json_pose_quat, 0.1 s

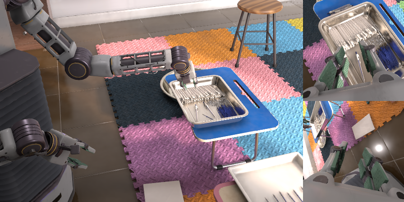R 496 24 512, 8 66 -75, -9 -74 -66, 40. L 530 710 419, -5 57 -82, 86 45 26, 37. Camera 1121 -551 1252, -45 70 -56, 86 52 -3
{"right": {"position": [0.496, 0.024, 0.512], "rotation": [0.353, -0.934, 0.058, -0.021], "gripper": 0.040}, "left": {"position": [0.530, 0.710, 0.419], "rotation": [0.168, -0.463, -0.834, -0.248], "gripper": 0.037}}

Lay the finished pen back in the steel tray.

{"left": {"position": [0.519, 0.701, 0.449], "rotation": [0.173, -0.460, -0.835, -0.245], "gripper": 0.040}}
